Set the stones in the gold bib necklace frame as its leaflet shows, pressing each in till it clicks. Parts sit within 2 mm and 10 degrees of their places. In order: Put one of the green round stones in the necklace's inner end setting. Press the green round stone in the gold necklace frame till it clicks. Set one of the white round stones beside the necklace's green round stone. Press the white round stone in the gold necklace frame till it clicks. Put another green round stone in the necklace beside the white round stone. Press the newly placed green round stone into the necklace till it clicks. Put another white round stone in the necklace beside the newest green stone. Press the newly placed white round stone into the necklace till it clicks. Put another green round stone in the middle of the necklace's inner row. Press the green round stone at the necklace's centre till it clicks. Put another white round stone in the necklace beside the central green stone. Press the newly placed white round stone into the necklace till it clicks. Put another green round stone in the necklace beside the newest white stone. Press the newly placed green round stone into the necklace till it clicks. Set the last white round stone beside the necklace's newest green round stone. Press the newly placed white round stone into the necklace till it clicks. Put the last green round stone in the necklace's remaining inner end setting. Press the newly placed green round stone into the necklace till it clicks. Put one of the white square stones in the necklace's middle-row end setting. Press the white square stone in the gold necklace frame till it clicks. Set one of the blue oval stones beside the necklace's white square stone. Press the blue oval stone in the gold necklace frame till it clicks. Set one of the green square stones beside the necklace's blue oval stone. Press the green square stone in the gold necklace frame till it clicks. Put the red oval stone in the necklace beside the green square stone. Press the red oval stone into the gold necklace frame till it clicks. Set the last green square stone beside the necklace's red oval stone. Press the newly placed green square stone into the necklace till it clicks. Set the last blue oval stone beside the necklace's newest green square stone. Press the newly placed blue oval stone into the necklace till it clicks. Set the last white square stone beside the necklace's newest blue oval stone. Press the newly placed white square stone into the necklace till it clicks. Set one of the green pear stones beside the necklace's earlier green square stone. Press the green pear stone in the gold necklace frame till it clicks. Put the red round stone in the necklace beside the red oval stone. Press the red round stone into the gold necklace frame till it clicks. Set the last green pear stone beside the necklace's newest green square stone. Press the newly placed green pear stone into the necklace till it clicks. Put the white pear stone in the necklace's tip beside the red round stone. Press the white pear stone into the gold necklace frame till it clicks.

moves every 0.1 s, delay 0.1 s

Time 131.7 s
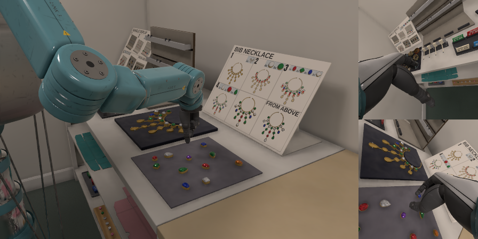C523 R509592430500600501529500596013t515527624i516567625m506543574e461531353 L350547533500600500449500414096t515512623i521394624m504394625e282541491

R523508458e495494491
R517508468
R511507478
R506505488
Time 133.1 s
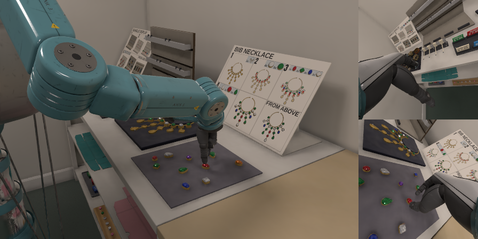C523 R518598412500600500530500595013t515527624i516567625m506543574e459528348 L350547533500600500449500414096t515512623i521394624m504394625e282541491

R500512500
hold
hold
R500501500
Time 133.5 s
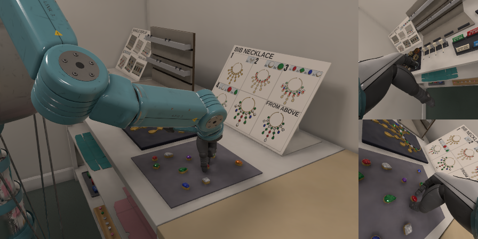C523 R518603412500600500531500595013t515527624i516567625m506543574e459531351 L350547533500600500449500414096t515512623i521394624m504394625e282541491

Rt500499500
Rt500502500i500498500
Rt500505500i500496500
hold
Rt500505500i500496500
Rt500505500i500496500
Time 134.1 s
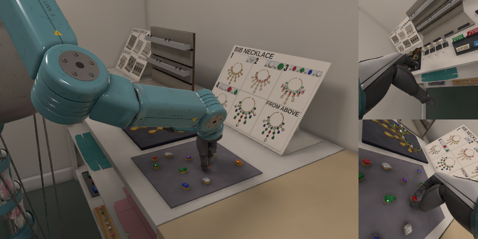C523 R518603412500600500531500595008t515530625i516564625m506543574e459531351 L350547533500600500449500414096t515512623i521394624m504394625e282541491

Rt500505500i500496500
Rt500506500i500495500
Rt499506499i500495500
Rt500504498i500498499
R500501500t500507498i501495498m500500497
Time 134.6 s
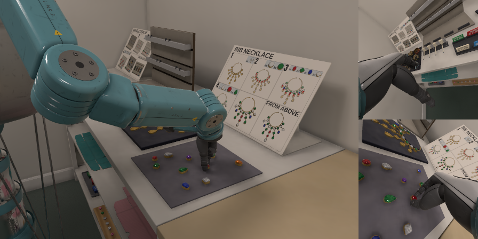C523 R518603412500600500531500595004t515533625i515560626m506543574e459531351 L350547533500600500449500414096t515512623i521394624m504394625e282541491

R500495500
R498487503500497500500t501507498i501494498m500500497
R491482514500491500500m500500497
R483481527500485500500
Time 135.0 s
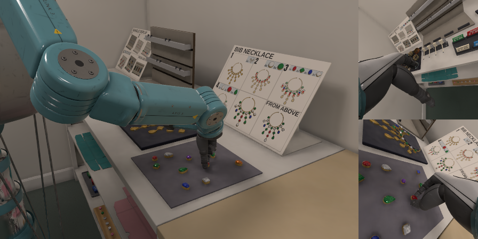C523 R518601413500600500529500596003t515534625i516560625m506544571e459530350 L350547533500600500449500414096t515512623i521394624m504394625e282541491

R476485539500482500500m500500497
R472489545500482500500
R470492547500482500500i501494499m500500497
R470494548500482500500
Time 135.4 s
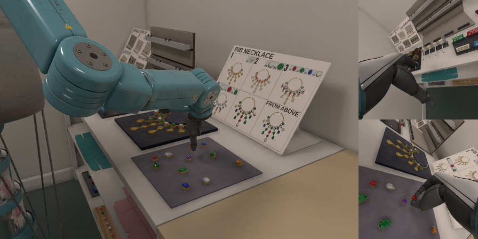C523 R509594428500600500506500600003t515534624i516560625m506544568e464528353 L350547533500600500449500414096t515512623i521394624m504394625e282541491

R470496548500482501500
R469498548501482501500
R469499548501482500500
R469500548501482500500
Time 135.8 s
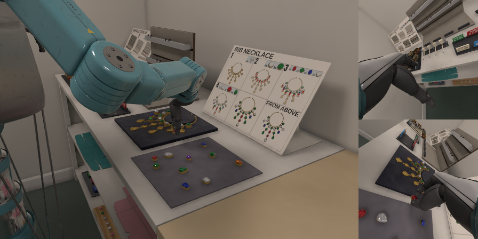C523 R496593448500600499479501598003t515534624i516560626m507544566e470532365 L350547533500600500449500414096t515512623i521394624m504394625e282541491

R470501548500482501500
R471504547500482501500
R473506543500482500500
R477507536501483500500
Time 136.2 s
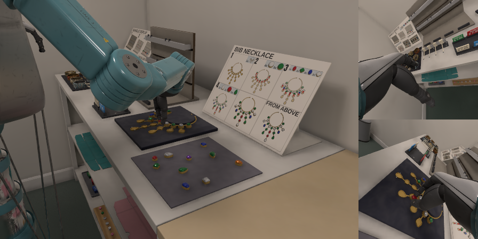C523 R484593469500600500454500589003t515534624i516560626m507544566e471538384 L350547533500600500449500414096t515512623i521394624m504394625e282541491

R485508523501486500500
R493509511500491500500
R498507503500496500500
R500504501
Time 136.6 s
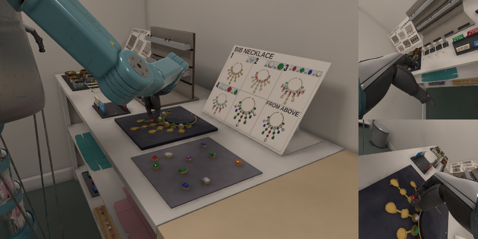C523 R477597480500600500437500578003t515534624i516560626m507544566e470540397 L350547533500600500449500414096t515512623i521394624m504394625e282541491

hold
hold
hold
R500503499500502500500
R500505499500503500500
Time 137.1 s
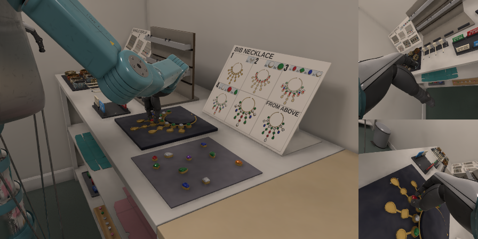C523 R477598480500600500436500577003t515534624i516560626m507544566e470540398 L350547533500600500449500414096t515512623i521394624m504394625e282541491

R500506500500503500500
R501505501
hold
hold
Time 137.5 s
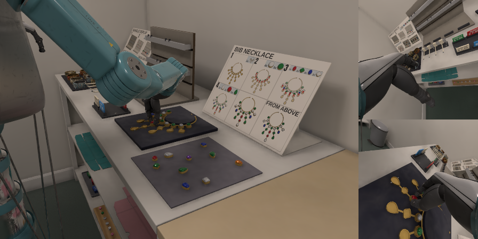C523 R477600480500600500439500579003t515534624i516560626m507544566e469541398 L350547533500600500449500414096t515512623i521394624m504394625e282541491

hold
Rt500503500i500496499
R500501500t501500500i500499500
Rt500499500i500501500
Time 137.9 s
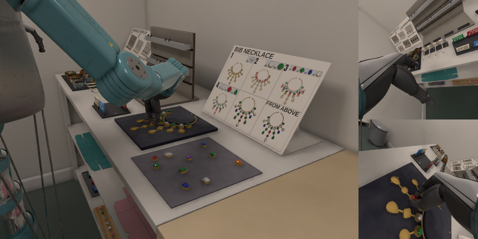C523 R477600480500600500439500579003t515534624i516560626m507544566e469541398 L350547533500600500449500414096t515512623i521394624m504394625e282541491

Rt500499500i500502500
Rt500498500i500503500
R500499500t500497500i500503500
R500495500t500494500i500505500m500500502
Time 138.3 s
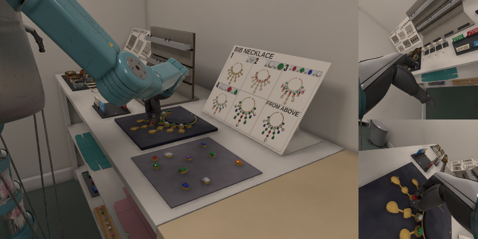C523 R477600480500600500439500579006t515532625i516562626m507544566e469541398 L350547533500600500449500414096t515512623i521394624m504394625e282541491

R499492500m500501504
R497490503t500497500
R494490506m500501504
R492494510
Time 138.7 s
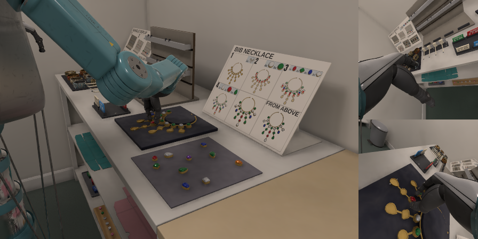C523 R476598480500600500439500579014t515527625i516567626m507544570e470540397 L350547533500600500449500414096t515512623i521394624m504394625e282541491

R491498511
R494502507m500500502
R498505503
R500507500
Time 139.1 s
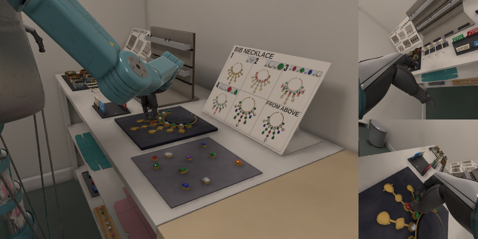C523 R473596484500600500439500579014t515527625i516567626m507545572e469541400 L350547533500600500449500414096t515512623i521394624m504394625e282541491

R500506500m500499501
R500505499
R500506499i499499499
hold
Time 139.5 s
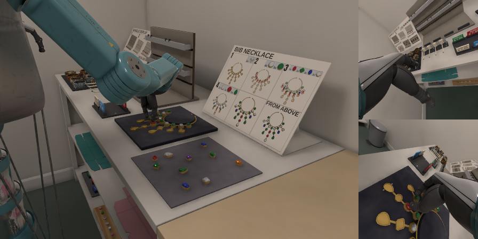C523 R473597484500600500439500579014t515527625i516567626m507544574e469541401 L350547533500600500449500414096t515512623i521394624m504394625e282541491

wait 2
R499499499t499500499
R500492496500502501500
R503486484501509501500t499500500
R505484468501515500500
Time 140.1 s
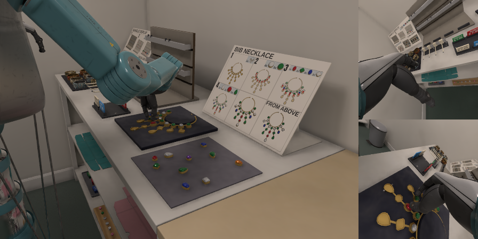C523 R473596484500600499440500580013t515527624i515566625m507544574e469541400 L350547533500600500449500414096t515512623i521394624m504394625e282541491

R507489458500517500500t500500501
R507493455500517500500
R508497454500517500500e494490447
R507498454500517500500e490488449
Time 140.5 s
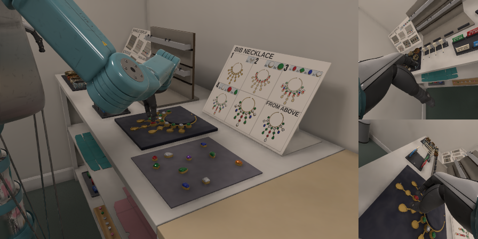C523 R476591468500600500460500592013t515527625i515566625m507544574e470538379 L350547533500600500449500414096t515512623i521394624m504394625e281541490

R508500454500517500500e487486451
R508501454500517500500
R508503454499517501500
R507503454499517501500
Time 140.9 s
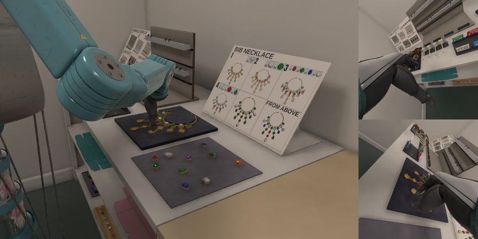C523 R479591448500600501485500599013t515527625i515566625m507544574e464532357 L350547533500600500449500414096t515512623i521394624m504394625e282541491

R507505454500518500500
R507506454500518499500
R507508454499517500500e463493473
R507509456499516500500
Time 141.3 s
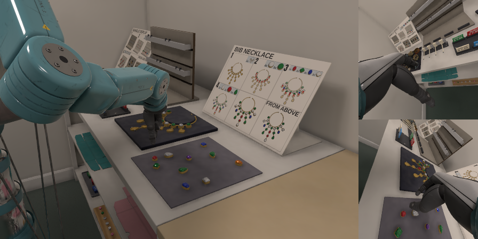C523 R482592429500600501511499599013t515527625i515566625m507544574e452527342 L350547533500600500449500414096t515512623i521394624m504394625e282541491

R506509465499515500500
R504508476500512500500
R502505488500507500500
R501502495
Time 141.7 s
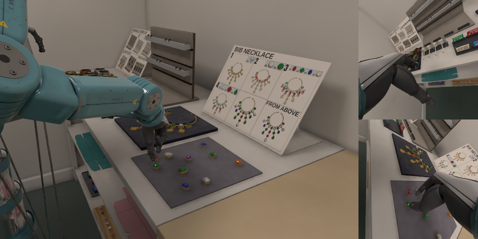C523 R484596414499600501532500595013t515527625i515566625m507544574e439525335 L350547533500600500449500414096t515512623i521394624m504394625e281541490

hold
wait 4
R500500501
hold
hold
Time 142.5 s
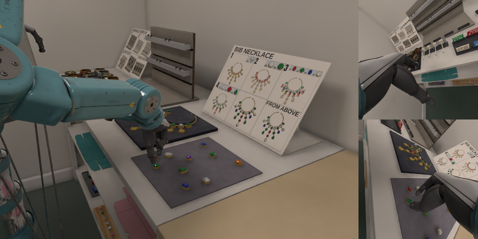C523 R484596413500600500534500594013t515527625i515566625m507544574e438525335 L350547533500600500449500414096t515512623i521394624m504394625e282541491

hold
R500510500
R500519500
R501518500
R500512500
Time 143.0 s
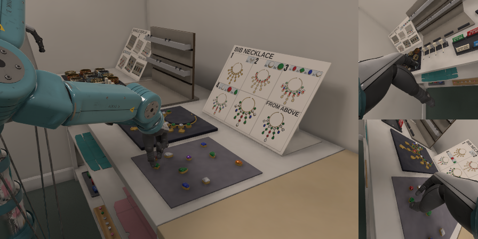C523 R484600413499600500534500594013t515527625i515566625m507544574e438527336 L350547533500600500449500414096t515512623i521394624m504394625e282541491

hold
hold
hold
Rt501504499i500498500
Rt500506499i500496500
